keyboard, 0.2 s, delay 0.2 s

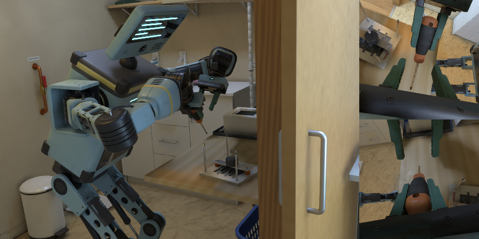R 34 351 1373, 28 71 65, 92 1 -40, 31. L 70 331 1427, -41 74 -53, -86 -13 50, 50. Base. Camera 542, -2 26 97, 100 7 0

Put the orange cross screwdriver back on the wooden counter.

R> x31 L> a9 f16 s13 e1
